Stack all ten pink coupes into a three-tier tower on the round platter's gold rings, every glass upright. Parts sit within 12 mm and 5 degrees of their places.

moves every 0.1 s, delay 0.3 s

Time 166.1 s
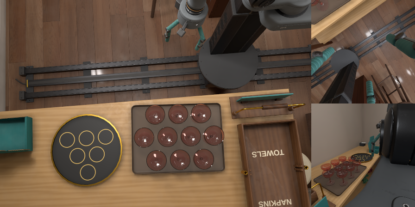C581 R533774368492599486403489477128e584665392

hold
B500498500
B500491500
B500482500
B500473500
B500464500
B500456500
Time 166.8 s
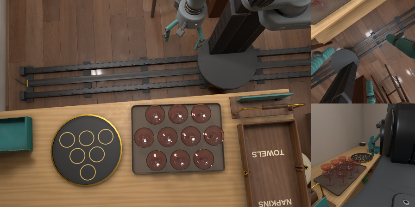C581 R531773368491599486403488477128e583665392

B500450500
B500445500
B500440500
B500435501
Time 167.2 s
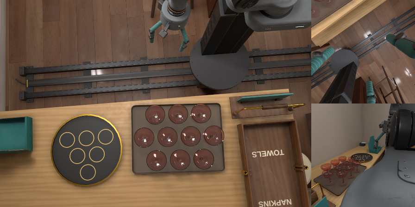C581 R514773366492599486403489477128e568665391

B500432501
B500430500
B500430500
B500431500
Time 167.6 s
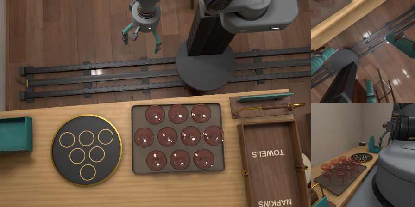C581 R484774364492599486403489477128e535665388

B500432500
B500435500
B500439500
B500445500
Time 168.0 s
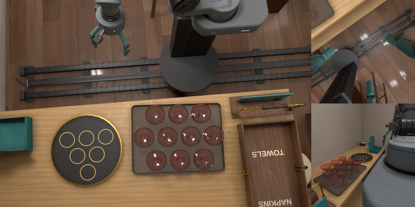C581 R457774361492599486403489477128e512665386

B500451500
B500458500
B500465501
B500473501
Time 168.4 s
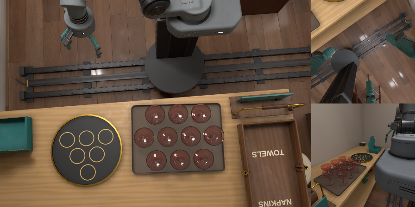C581 R429774359492599486403489477128e480665383

B500482500
B500491499
hold
hold
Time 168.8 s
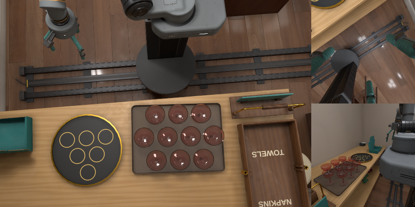C581 R417774358492599486403489477128e470665382

hold
hold
hold
hold
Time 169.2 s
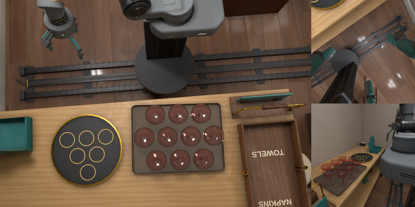C581 R417773358492599486403489477128e468665382

hold
R503502498499499499460
R506505495499497497460
R511509492498495495460
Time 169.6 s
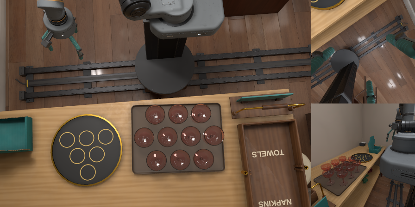C581 R416774358492599486403489477128e468665382

R516512488497493494460
R522516483495491492460
R526519480493489490460
R528520478493489489460
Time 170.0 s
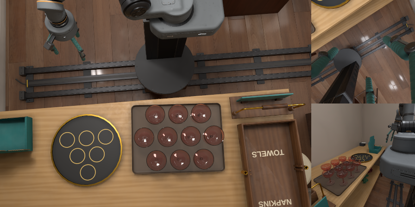C581 R421777355499599483405494470106e464666381

R530521478492489489460
R532522476491488489460
R532522476491488489460
R532522476491489489465
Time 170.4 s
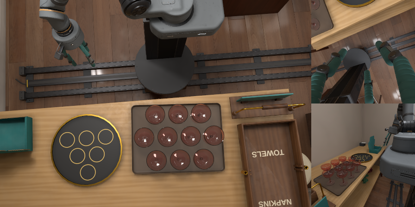C581 R431785346516596476410504457074e458669379

R532523475490490489500
R532523475489490490500
R532523475489490490500
R533524475488490490500
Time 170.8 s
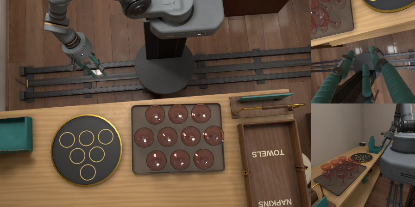C581 R447796335538586467421512440034e443679370

R533526474488491490500
R533526474488491490500
R533527475487491490500
R532528476487492491500
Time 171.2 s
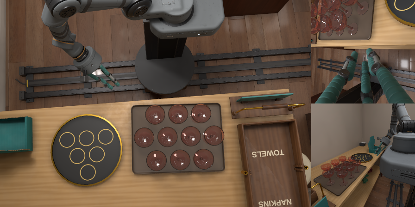C581 R461806324556573461433512427026e432695358

R530528477488493492500
R525525480489495493500
R520520484491496494500
R514515490493497497500
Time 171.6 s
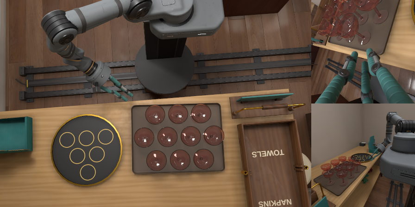C581 R473817314569559457443507418026e427712349

R508510494495499498500
R504505497498500499500
hold
hold
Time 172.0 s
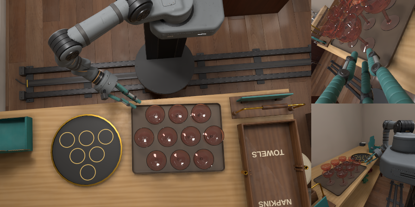C581 R481825308576547455449500414026e426732341

R503502498499500499500
R507505496498500497500
R514510492497500495500
R522514488496500493500
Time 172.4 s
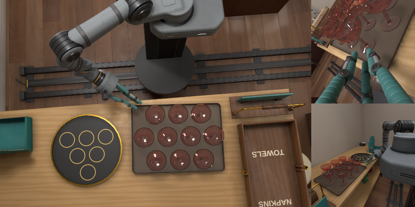C581 R482826307576547455449500414026e426732341

R529515484496500493500
R531514482496500495500
R528511483497501497500
R522507487e519511485
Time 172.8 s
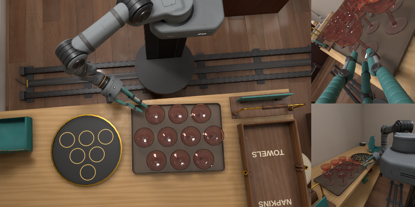C581 R491831302580536453449500414026e430745335

R515504491
R510503495
R508502496
R506501497
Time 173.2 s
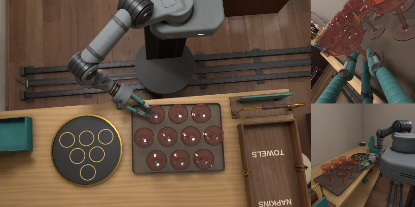C581 R501835296581533452449499414026e438752328

R503501498
hold
hold
R500500500500500500474
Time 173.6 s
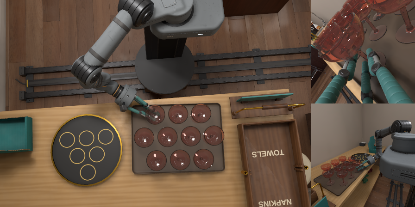C581 R503835295581533451449499414026e440752326

hold
hold
hold
hold
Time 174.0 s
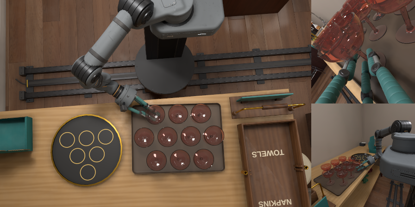C581 R503835295581533451449499414020e440752326

hold
hold
hold
hold
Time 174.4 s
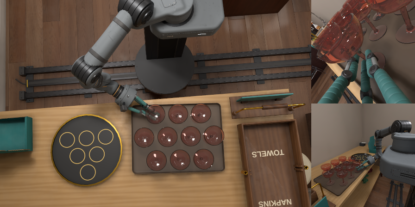C581 R503835295581533451449500414017e440752326

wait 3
R498495502
R497489503
R493481505
R488474508500501499500
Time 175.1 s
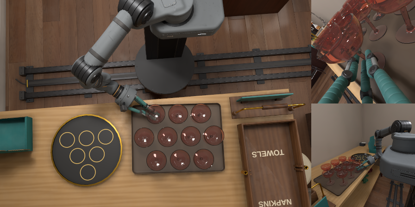C581 R503835295581533451449500414017e440752326

R479467510500503499500
R472463509500504499500
R466465503500506499500
R463471495500509499500
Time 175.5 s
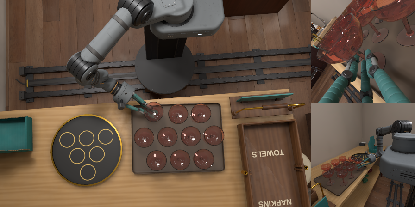C581 R499826298580533450447500415017e434741330

R461479485499511499500
R459486475499513499500
R458493467500515499500
R459499462500516500500
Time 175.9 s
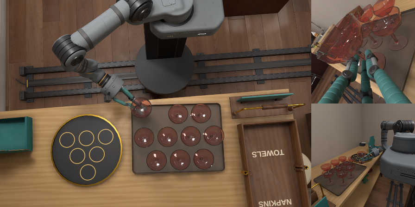C581 R486814298575534443440500420017e429730338

R462503459499516500500
R463506458499516500500
R464508457500516501500
R465510456500516501500
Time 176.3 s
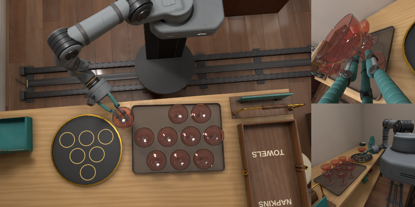C581 R468810286562533429425501434017e427727340

R466512456500516500500
R466513457500516500500
R466514458500515501500
R467515458500515501500
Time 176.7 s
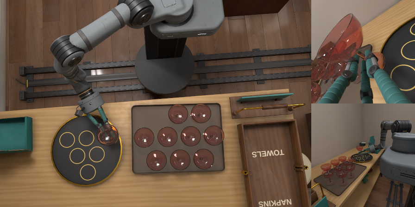C581 R452813267545532417412500453017e429731335

R468516459501514501500
R469516461501514501500
R473514467500512501500
R479512475500509501500
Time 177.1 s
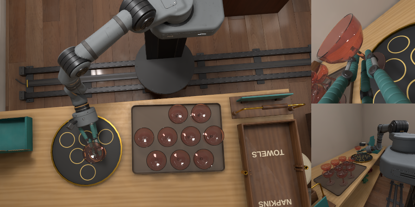C581 R436820247524532408403501475017e434742326

R485508483500507500500
R491505489500505500500
R495503495
hold
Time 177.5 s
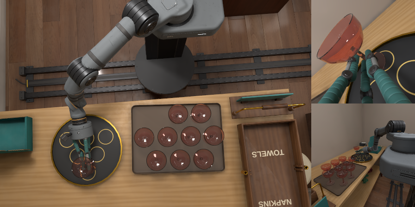C581 R426825235512532406401500488017e438749323

hold
hold
R501500500
R501502499
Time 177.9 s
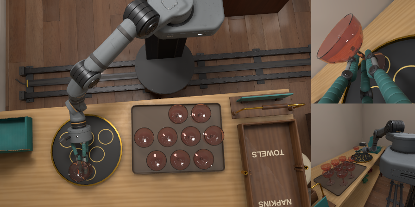C581 R423827232508532406400500492017e439752321

R501504498
R500504497
R500504497
R500504498
R501505498
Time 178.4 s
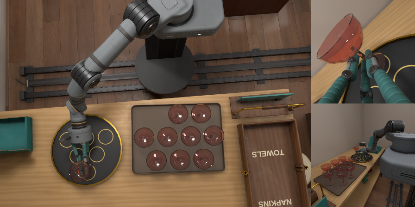C581 R423828232508532406400500492017e440753321

R501504497500500501500
R501504497
R500504498
R500504498
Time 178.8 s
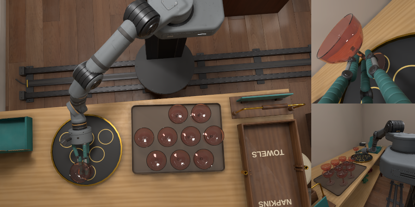C581 R423830231508532406400500492017e441756321

R500504498
R501504498
R500504498
R500504498
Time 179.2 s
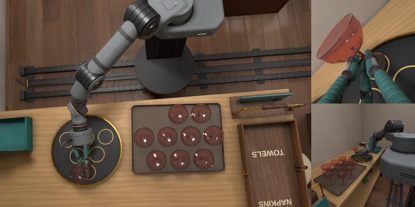C581 R424832229508532406400500492017e442759321

R500504499
R500503499
R500502500
R501502500
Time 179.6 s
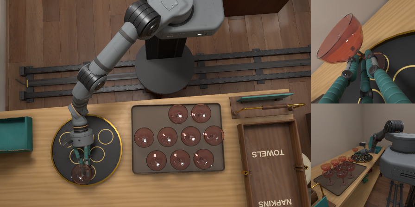C581 R424834229508532406400500492017e443762321

R500502500
R500502500
R500501500
R500501500
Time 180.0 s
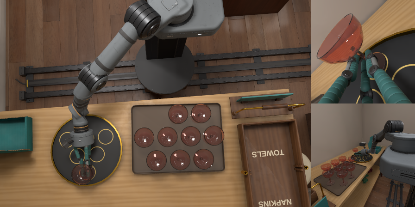C581 R424835228508532406400500492017e444764322

R500502500
R500500500
hold
hold
